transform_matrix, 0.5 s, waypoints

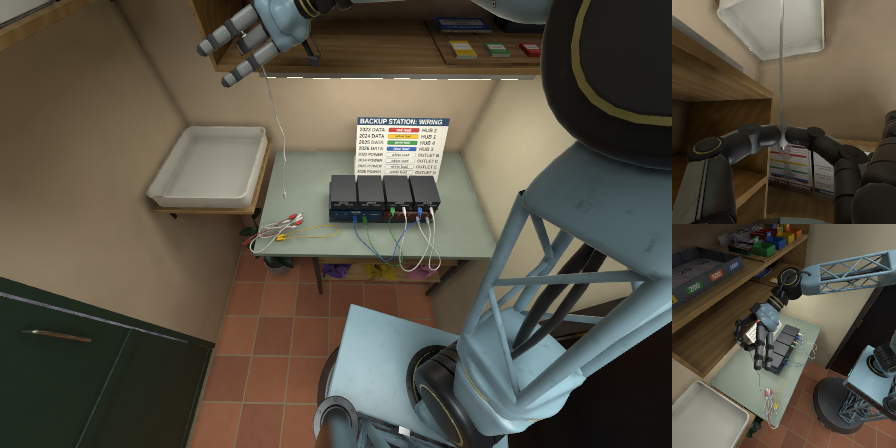R 568 597 672, 10 86 -50, -99 11 -1, 3, tips 0 -15 157, 30 126 156, 0 11 159, -30 126 155. Base. Camera 8 224 897, 53 16 -83, 28 -96 0
matrix: -0.051 -0.994 0.101 0.568 -0.501 0.113 0.858 0.597 -0.864 -0.007 -0.504 0.672; gripper: 0.003; thumb: 0.000 -0.015 0.157; index: 0.030 0.126 0.156; middle: 0.000 0.011 0.159; ring: -0.030 0.126 0.155
base: 0.000 0.000 0.000

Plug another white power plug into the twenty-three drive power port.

matrix: -0.051 -0.994 0.101 0.568 -0.501 0.113 0.858 0.598 -0.864 -0.007 -0.504 0.672; gripper: 0.000; thumb: 0.000 0.001 0.146; index: 0.030 0.125 0.157; middle: 0.000 -0.014 0.141; ring: -0.030 0.125 0.156
base: 0.000 0.000 -0.001
